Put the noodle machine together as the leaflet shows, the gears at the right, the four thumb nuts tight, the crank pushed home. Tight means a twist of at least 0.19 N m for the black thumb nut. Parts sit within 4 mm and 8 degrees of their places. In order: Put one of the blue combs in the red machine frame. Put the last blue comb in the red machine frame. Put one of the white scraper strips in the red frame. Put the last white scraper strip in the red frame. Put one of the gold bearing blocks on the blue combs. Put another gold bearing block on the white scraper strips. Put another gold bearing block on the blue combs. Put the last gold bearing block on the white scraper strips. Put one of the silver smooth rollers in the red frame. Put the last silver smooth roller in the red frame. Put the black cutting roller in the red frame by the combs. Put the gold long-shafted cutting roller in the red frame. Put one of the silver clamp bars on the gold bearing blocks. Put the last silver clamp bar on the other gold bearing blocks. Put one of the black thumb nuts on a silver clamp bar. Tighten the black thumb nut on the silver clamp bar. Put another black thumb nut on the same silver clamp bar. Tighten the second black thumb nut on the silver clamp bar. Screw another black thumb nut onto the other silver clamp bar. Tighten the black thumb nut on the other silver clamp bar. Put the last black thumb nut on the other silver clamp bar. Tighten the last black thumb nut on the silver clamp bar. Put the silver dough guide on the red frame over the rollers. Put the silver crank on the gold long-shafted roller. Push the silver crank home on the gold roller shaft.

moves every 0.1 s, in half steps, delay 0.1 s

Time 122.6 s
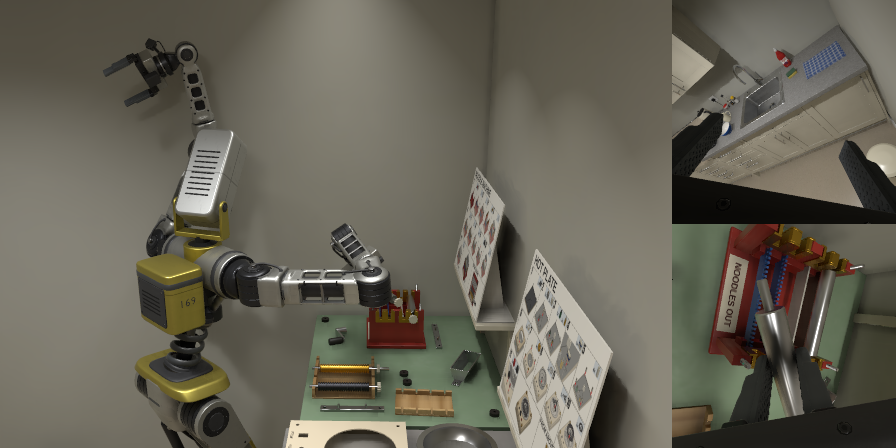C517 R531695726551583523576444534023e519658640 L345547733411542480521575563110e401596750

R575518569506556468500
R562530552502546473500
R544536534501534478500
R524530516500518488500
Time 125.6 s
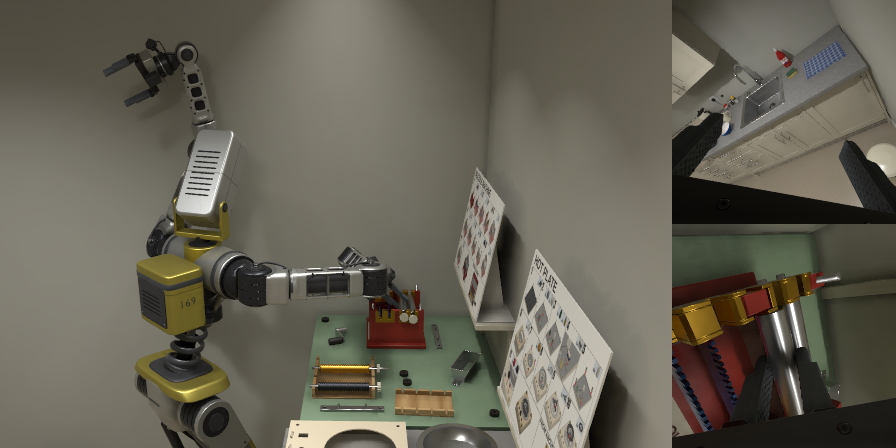C517 R548713741575566497566425497023e519666672 L345547733411542480521575563110e401596750

R500506500
hold
R500502500
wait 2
R500502500498502501514
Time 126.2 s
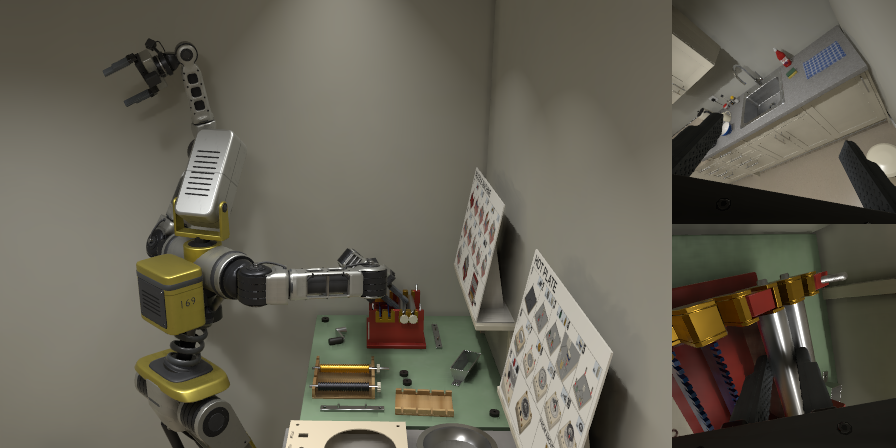C517 R548714741575566498566425497023e519667672 L345547733411542480521575563110e401596750

R500502500498502501508
hold
hold
R496498500
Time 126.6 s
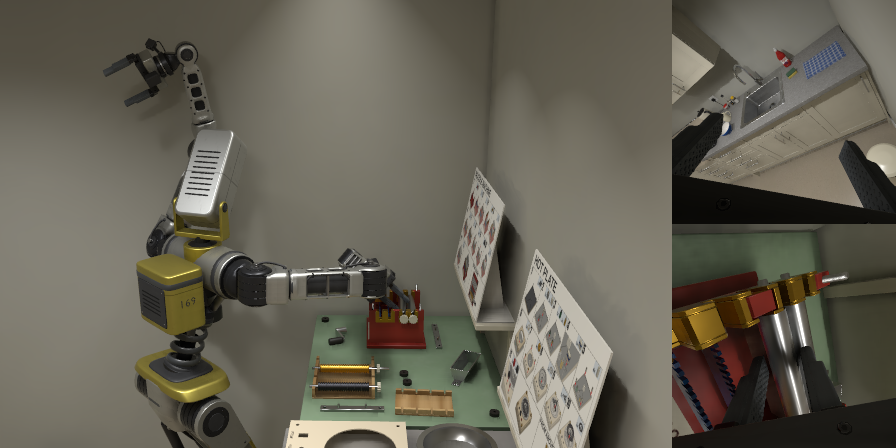C517 R548714741575566497566425497031e519667672 L345547733411542480521575563110e401596750

R491494501
R480484498500498500500
R466472495501496502500
R449460489500490504500
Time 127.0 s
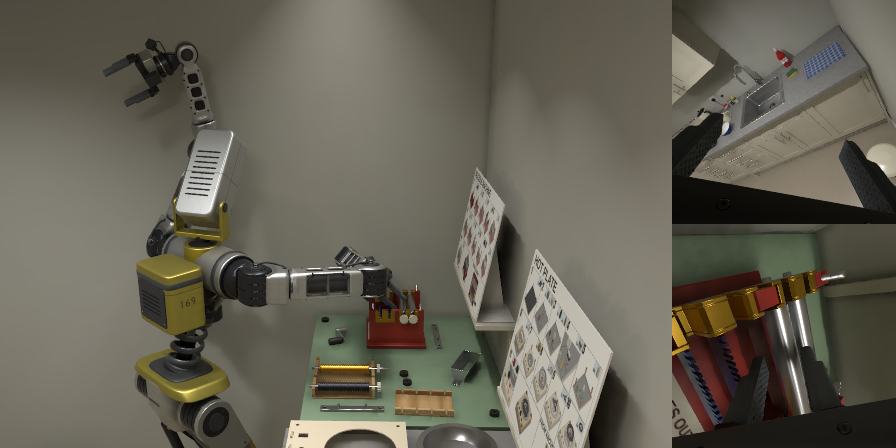C517 R545712741575566498566425498031e519666672 L345547733411542480521575563110e401596750

R429452480501484509500
R422454463501476513503
R424462443503466517500
R433478424502456522503
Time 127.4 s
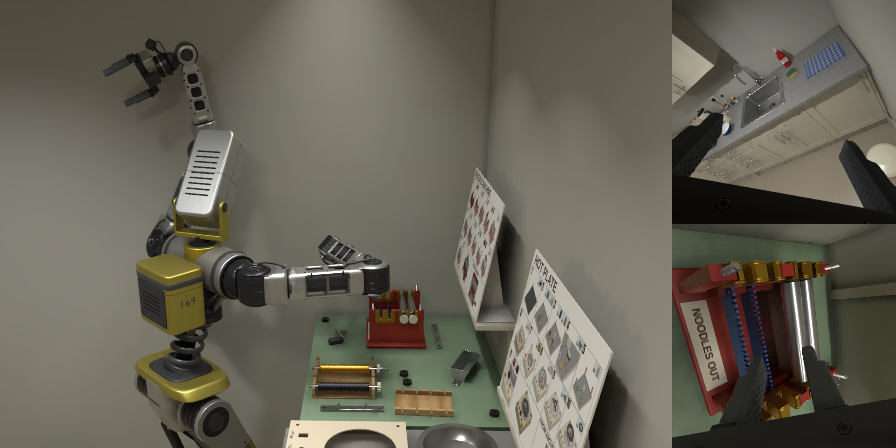C517 R529702735569572510571430507034e521662666 L345547733411542480521575563110e401596750

R445494405499450529500
R454508392496444533504
R457516386494440532500
R459522382491440531503
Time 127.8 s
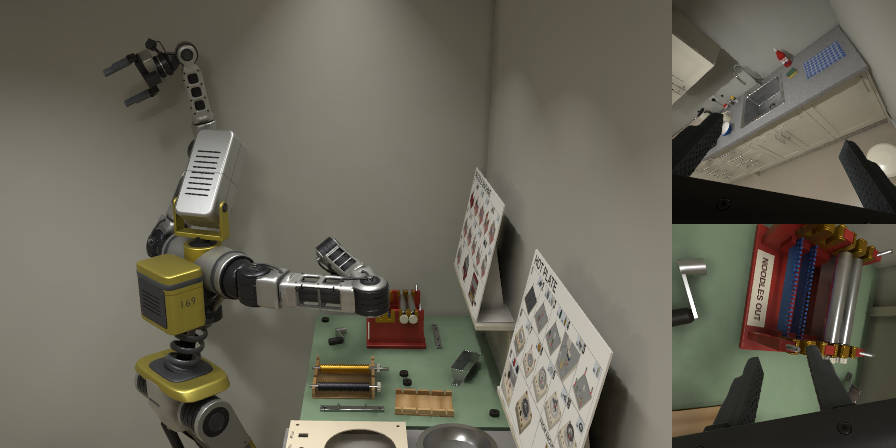C517 R517701713544584532576447538041e518661633 L345547733411542480521575563110e401596750

R461526381488440531500
R462530380485438530504
R466534378482438528500e401502410
R469538376480438524503e419502437
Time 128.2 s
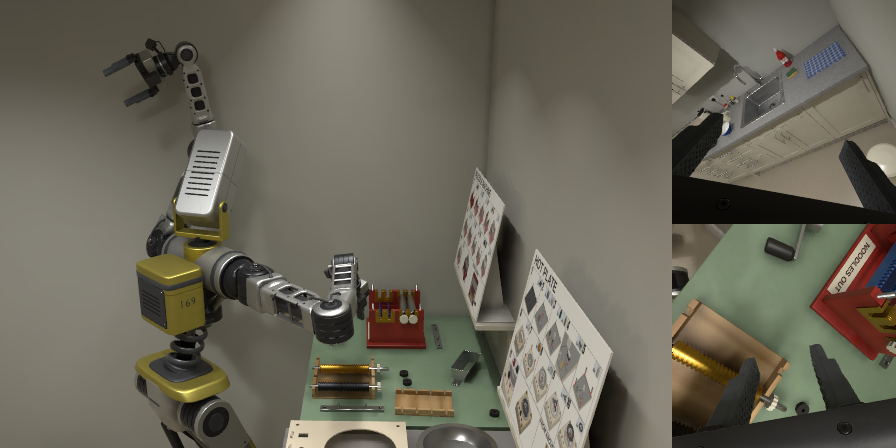C517 R508707687508594534559468574048e496662599 L345547733411542480521575563110e401596750

R473540374477436523500e435502458
R476538379475440520503
R478534390474446516500
R482524413478458511500
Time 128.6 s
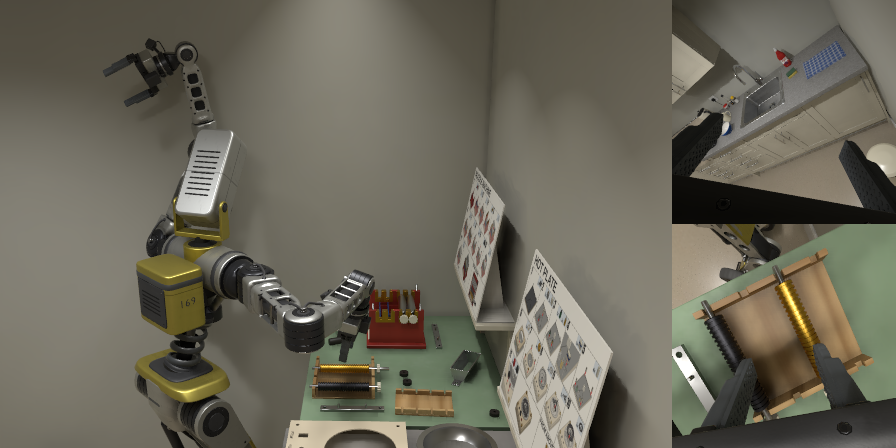C517 R502716660481597514522490597054e480662589 L345547733411542480521575563110e401596750

R490516441485474507500
R496510467491486505500
R499504487497494502500
hold
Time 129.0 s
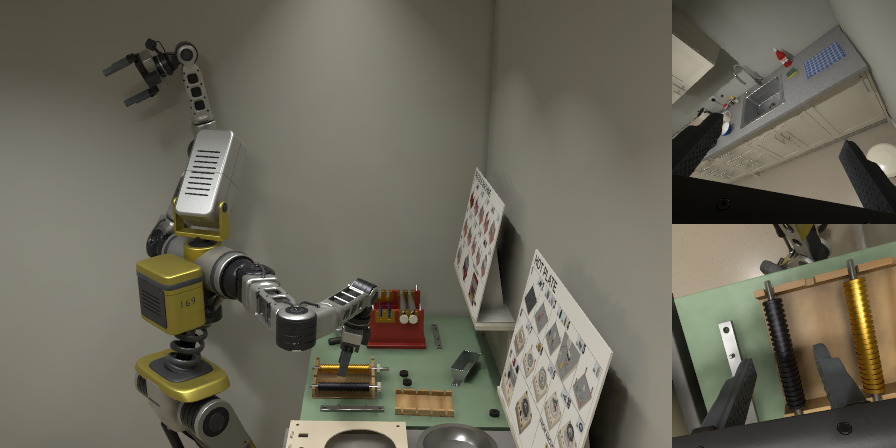C517 R500719649475597502504499600054e476660587 L345547733411542480521575563110e401596750

hold
hold
R499508498500500500493
R495518499500500500482
R493532500
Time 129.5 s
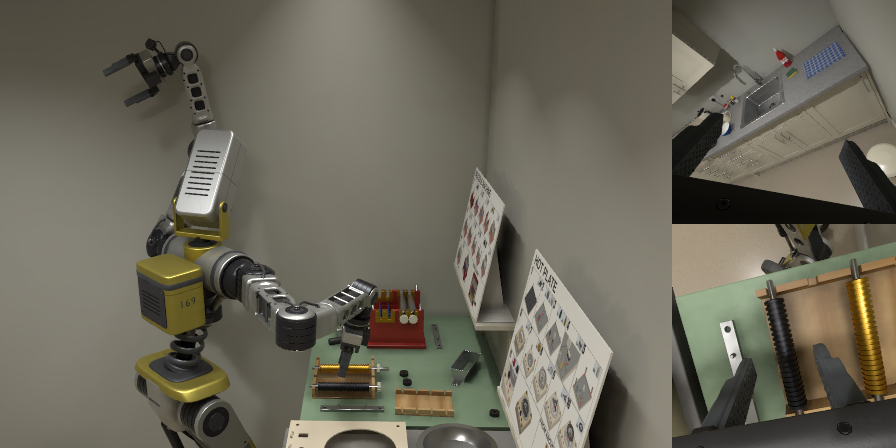C517 R500719649475597501504500600047e476660587 L345547733411542480521575563110e401596750

R490542499e499504498
R490542499
R491538501
R493528500
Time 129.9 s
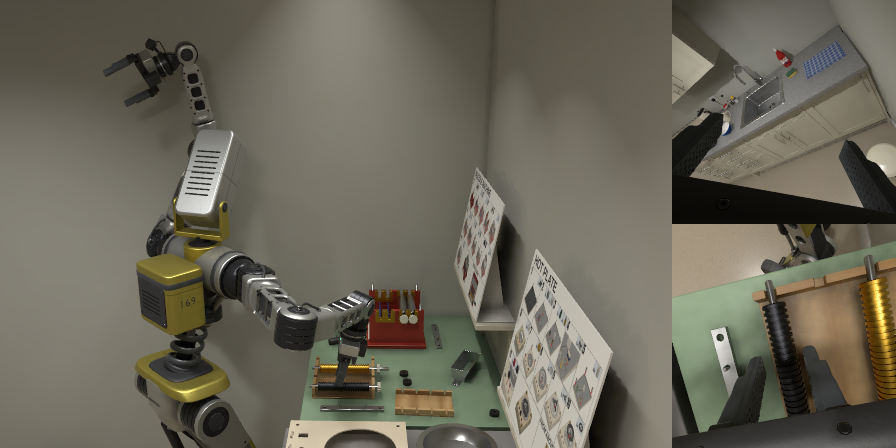C517 R498728649475597501504500600036e476660587 L345547733411542480521575563110e401596750

R496518500
R498508501
hold
hold
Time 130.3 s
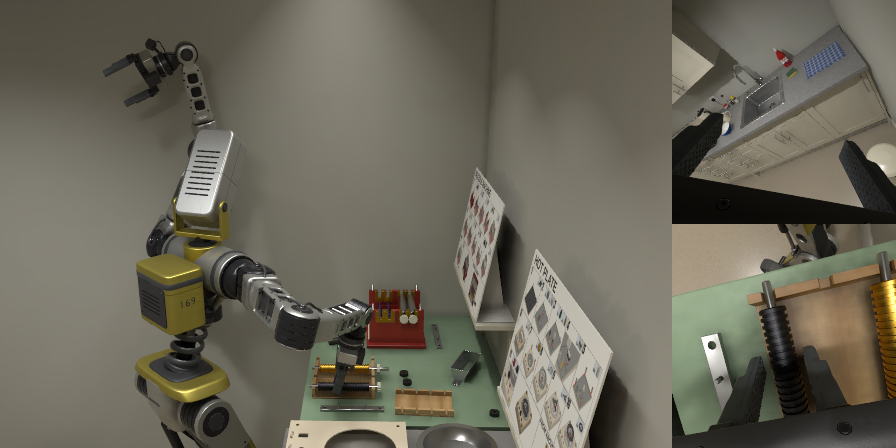C517 R497732649475597501504500600036e477660587 L345547733411542480521575563110e401596750

R500500500500500500464
hold
hold
hold
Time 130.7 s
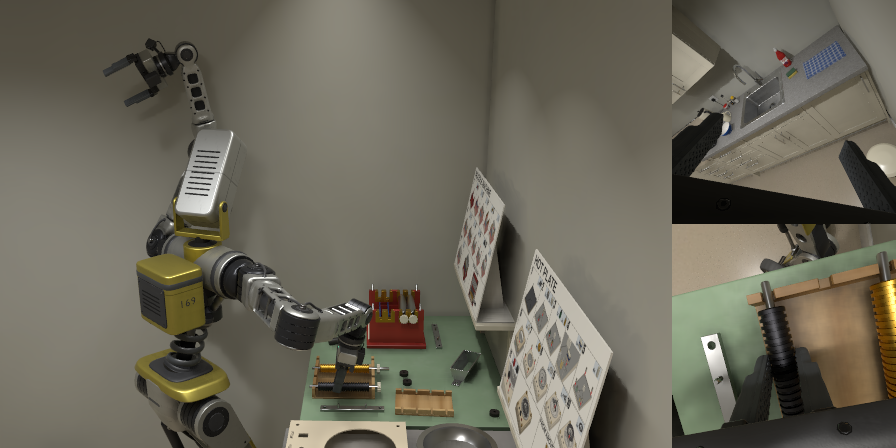C517 R497732649475597501504500600023e477659587 L345547733411542480521575563110e401596750

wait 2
R499494498
R501484502
R506470513500504500500
R510458529500512500500
R519446551500524500500
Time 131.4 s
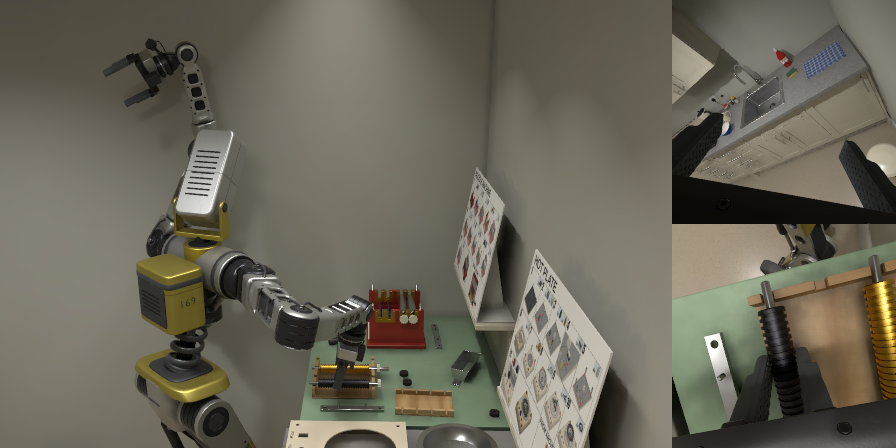C517 R497729650475597502505500600023e477660587 L345547733411542480521575563110e401596750

R531442575500536500500
R538444594500546500500
R543446605500550500500
R545444609500552500500
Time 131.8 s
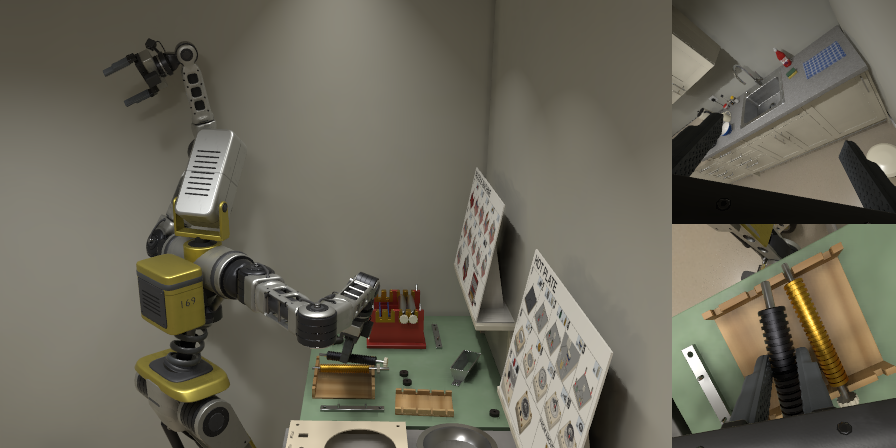C517 R503717665476597508531500595023e489661594 L345547733411542480521575563110e401596750

R546444610500554500500
R544446611500554500500
R544450611500554500500e560488588
R545456613499554498500e553480592 Le501500502
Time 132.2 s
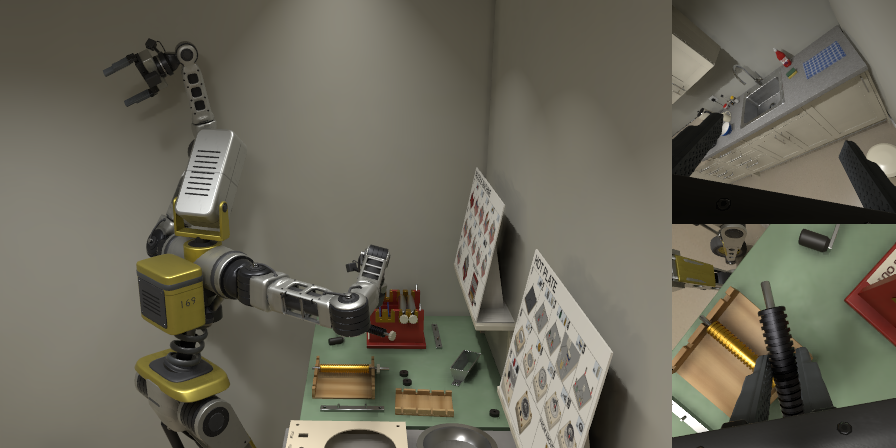C517 R514705690481597516566501575023e507662612 L345547733411542480521575563110e401596750

R546464615501556497500
R546472615501556497500
R547480616500556500500
R550496613500556500500
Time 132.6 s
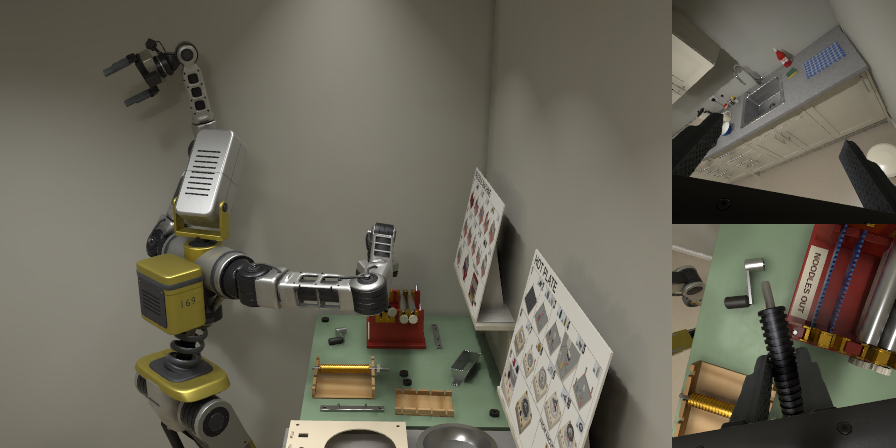C517 R524697715490597522591500541023e518658633 L345547733411542480521575563110e401596751

R549514601501552497500
R540528578501542497500
R531534556501530497500e502504553
R522528529501518497500e499500526
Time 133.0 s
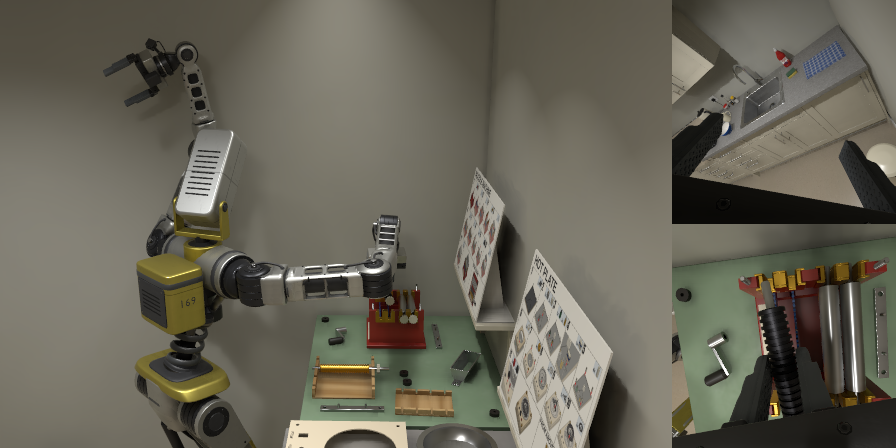C517 R533699738498597524600501504023e521657654 L345547733411542480521575563110e401596751

R511520510500508500500
hold
hold
hold
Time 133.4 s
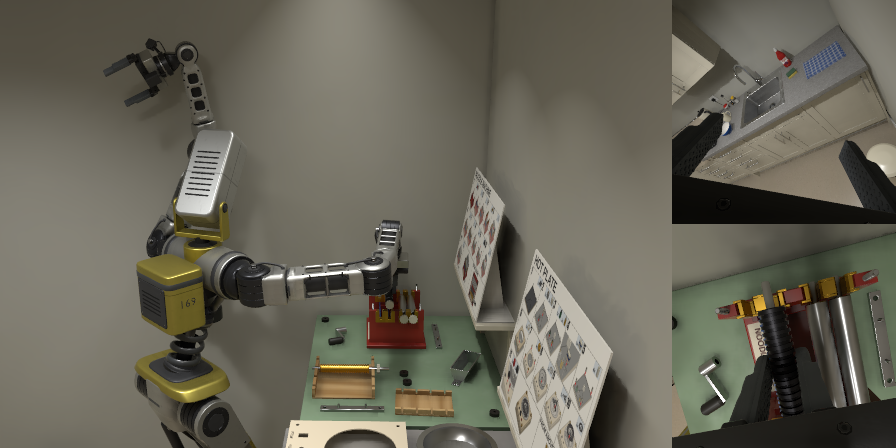C517 R536703742500597525600501496023e521658658 L345547733411542480521575563110e401596750

R501500497
R501502497
R502506499
R500508500
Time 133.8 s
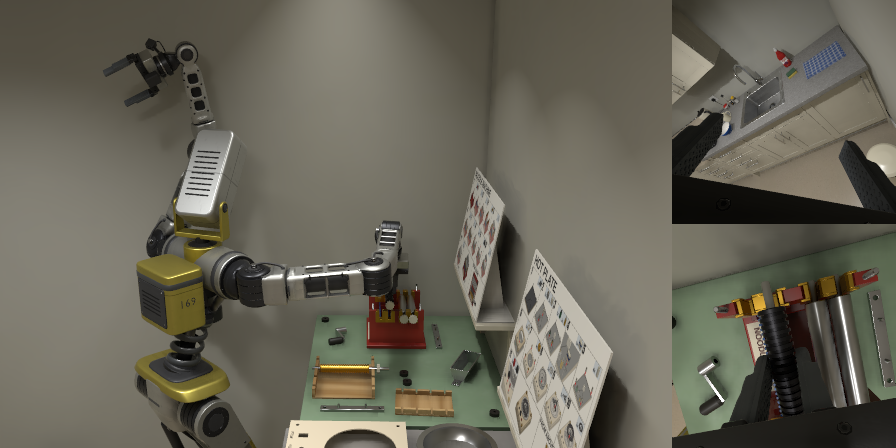C517 R536704742501597525600500496023e521658658 L345547733411542480521575563110e401596750

R500510500
R499510498
R501510497
R499508498
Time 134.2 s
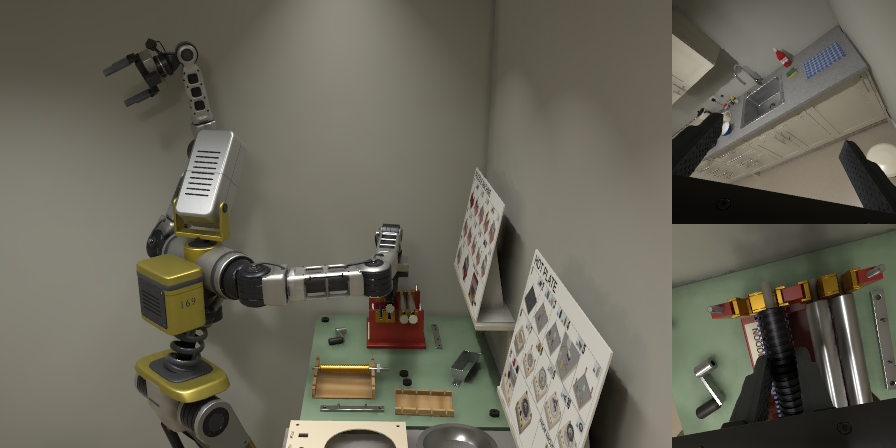C517 R536706742501597525600500496023e521659657 L345547733411542480521575563110e401596750

R500508500
R500510500
R500510500
R500508500
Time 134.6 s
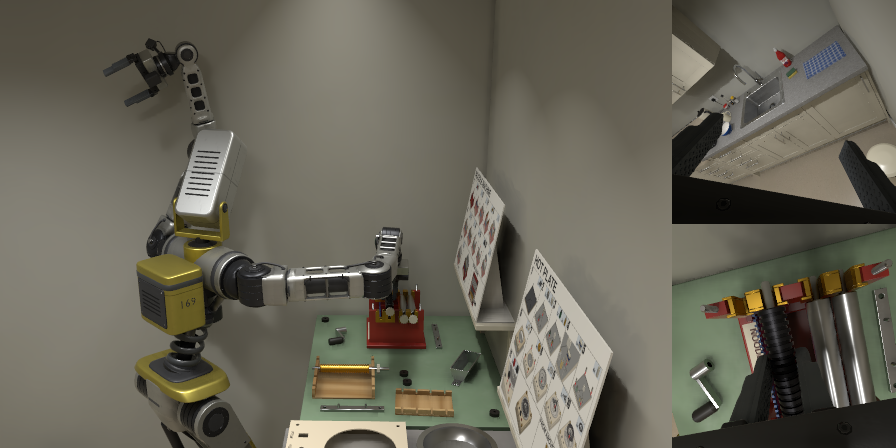C517 R536709742501597525600500496023e521660657 L345547733411542480521575563110e401596750

R499508498
R499510498499500498500
R500510500
R500510500
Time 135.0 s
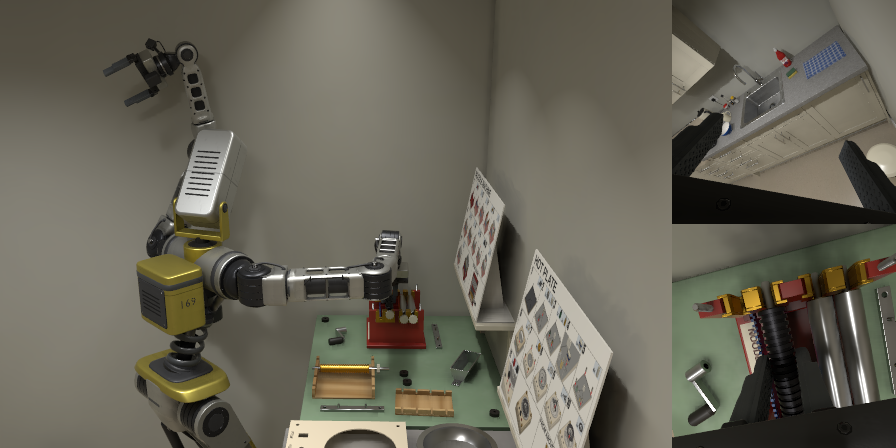C517 R536711742501597524600500496023e521661657 L345547733411542480521575563110e401596750

R500510500
R500508500
R500506500
R500506500
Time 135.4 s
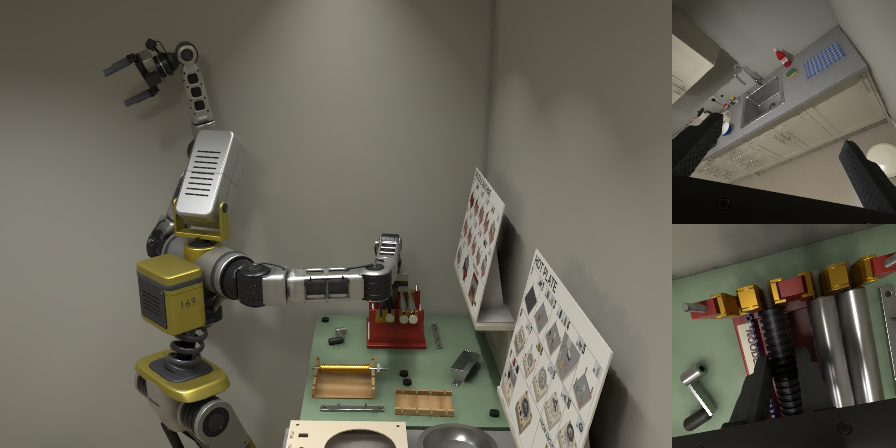C517 R536714742501597524600500496023e521662657 L345547733411542480521575563110e401596750

hold
hold
hold
R499500498500500500515
R499500498500500500508
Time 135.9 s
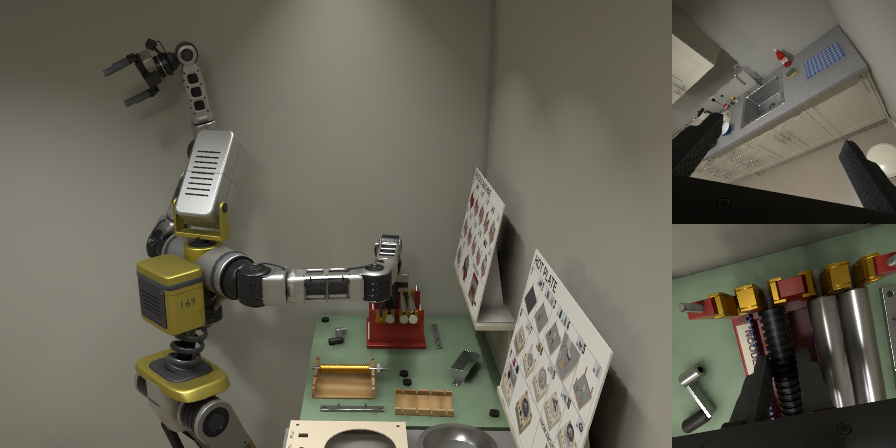C517 R536715742501597524600500496023e521662657 L345547733411542480521575563110e401596750

R500502500
hold
R500498500
R499490498
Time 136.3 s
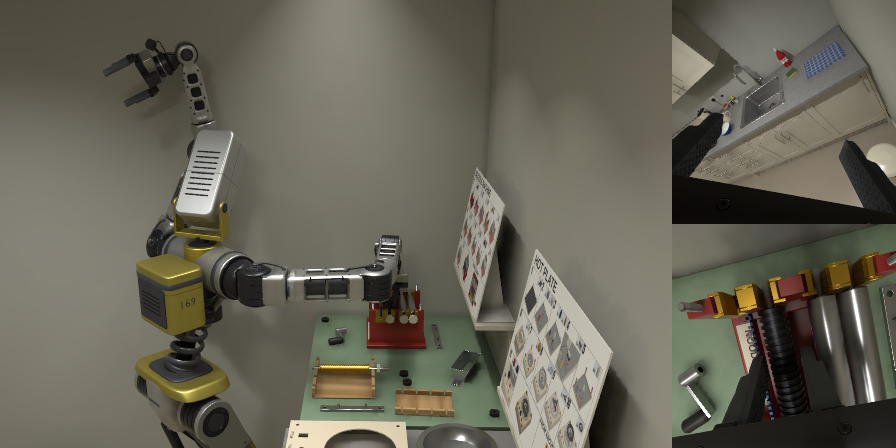C517 R536715742501597525600500496031e521662657 L345547733411542480521575563110e401596750

R497478490500504500500
R494466478498508501500
R489452462496520500503
R479444442494534501500
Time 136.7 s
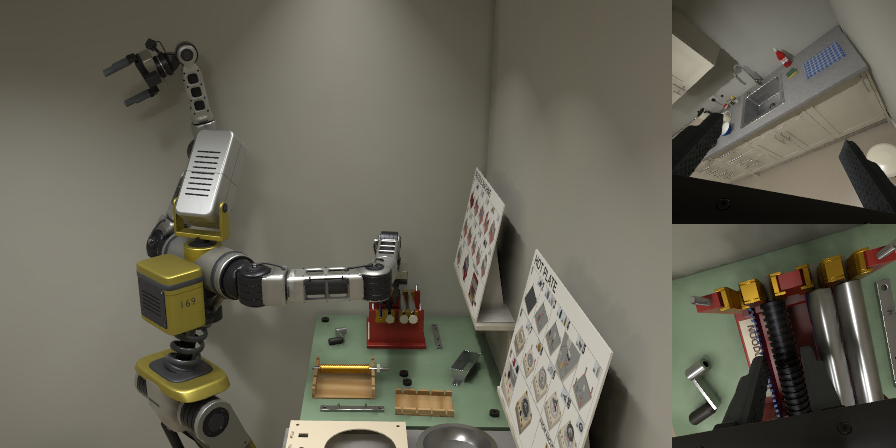C517 R536710739502597524600500493031e521661655 L345547733411542480521575563110e401596750

R470450423492548502504
R460464407490560503500
R455484399490566506504
R450506395488568507500
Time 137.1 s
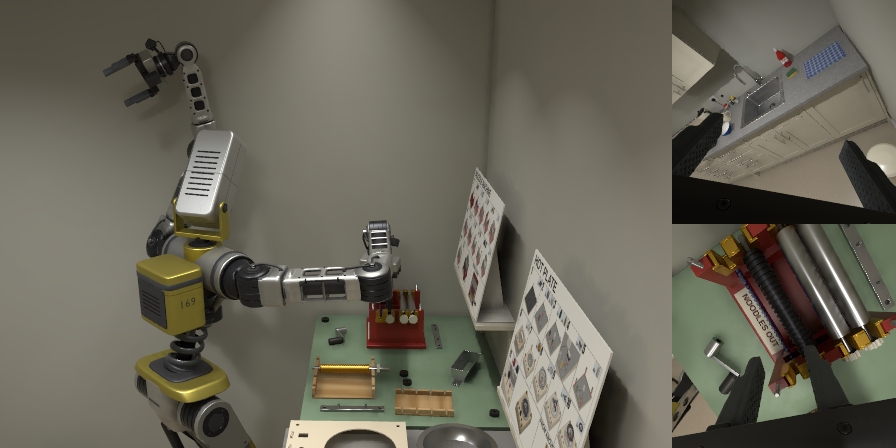C517 R529700723508598517591500459038e520656642 L345547733411542480521575563110e401596750

R449524393489570509504e477504423
R452536394492570510500
R453546395492570510504
R455556394493570511500
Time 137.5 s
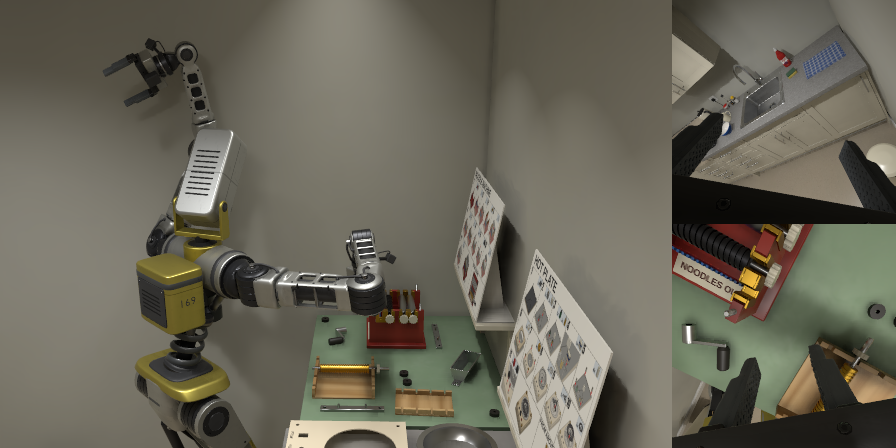C517 R518703700509599507558501418046e514657624 L345547733411542480521575563110e401596751

R460554403496566512503
R463550415496560512500
R470538434496546509500
R481524458499530505500
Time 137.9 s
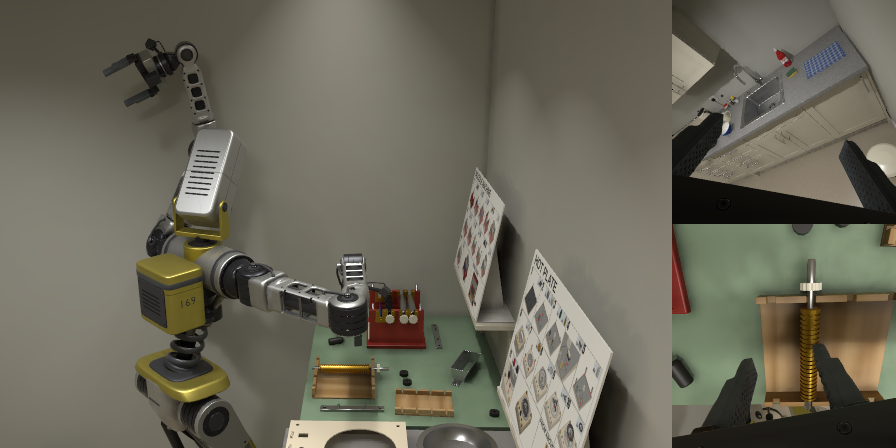C517 R509715679503600501511500401053e503662606 L345547733411542480521575563110e401596751

R491514477499516503500
hold
hold
hold
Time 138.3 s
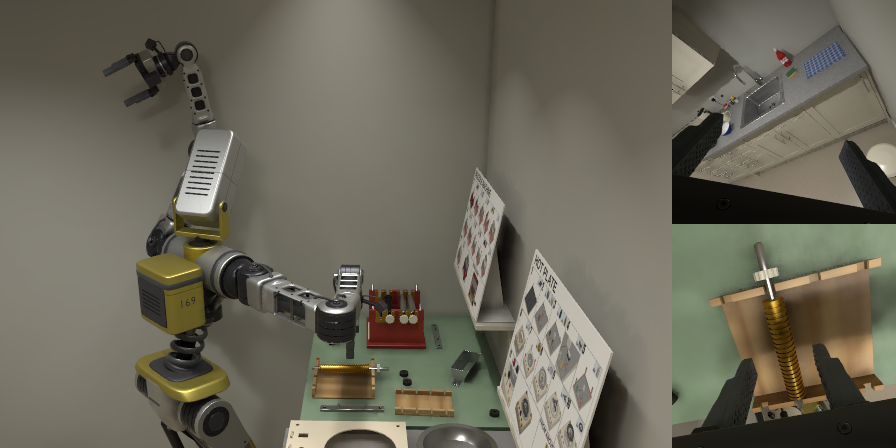C517 R506719673500600500496500400053e497662601 L345547733411542480521575563110e401596751

R500500500
R500502500500500500494
R500508500
R503518501500500500489
R503530501
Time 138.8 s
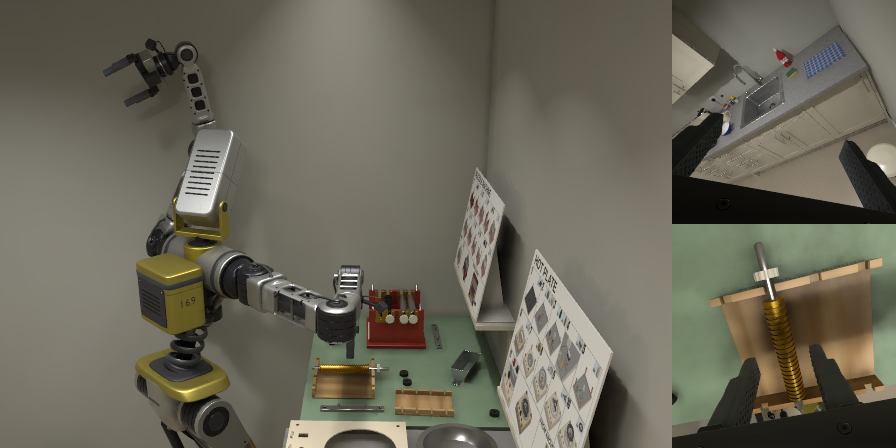C517 R506719673500600500496500400047e497662601 L345547733411542480521575563110e401596751

R500542500
R500544500
R500540500
R500530500
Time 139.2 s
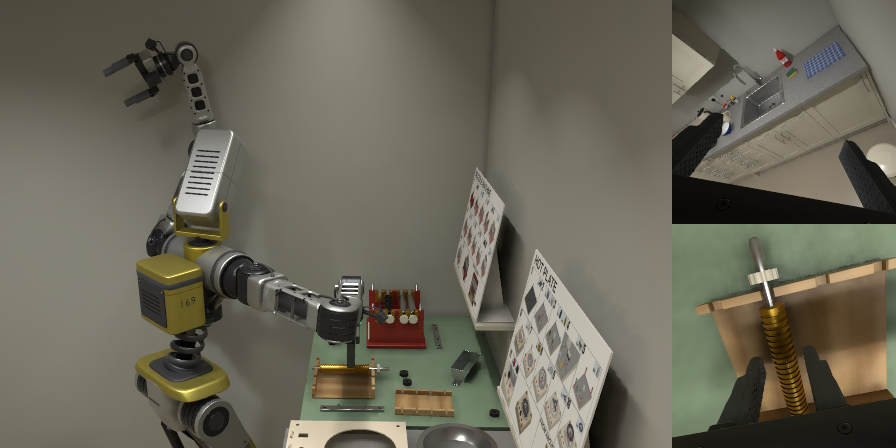C517 R507728673500600500496500400036e498663602 L345547733411542480521575563110e401596751

R500518500
R501508502
hold
hold
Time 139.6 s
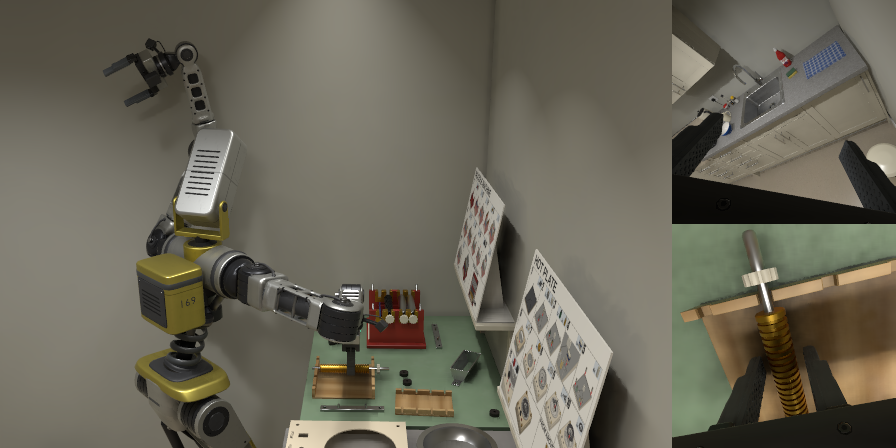C517 R507732673500600500496500400036e499663602 L345547733411542480521575563110e401596751

R499500498500500500463
hold
hold
hold
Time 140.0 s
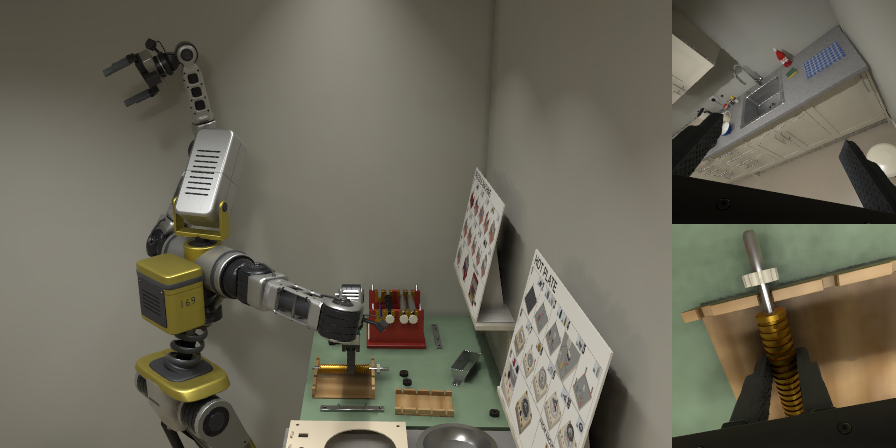C517 R507732673500600500496500400023e499663602 L345547733411542480521575563110e401596751

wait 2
R500492500
R503484501
R512468504
R524454509
R538448512
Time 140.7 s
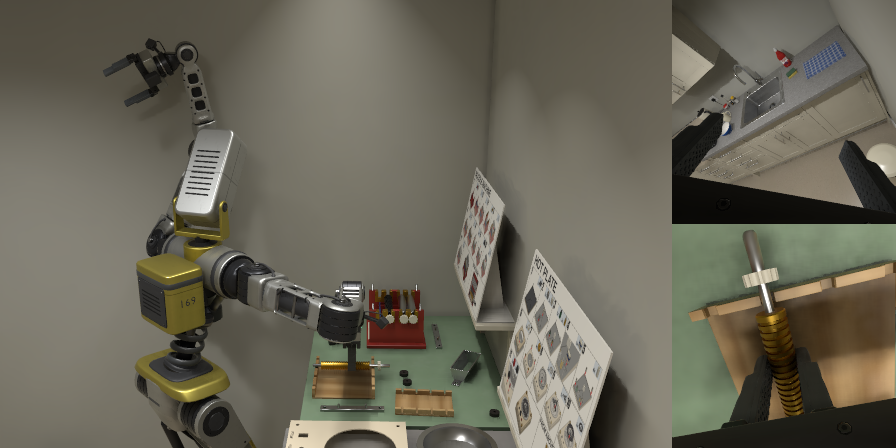C517 R508729673500600500496500400023e499663602 L345547733411542480521575563110e401596751

R547450516
R542464515
R530478510
R515488505
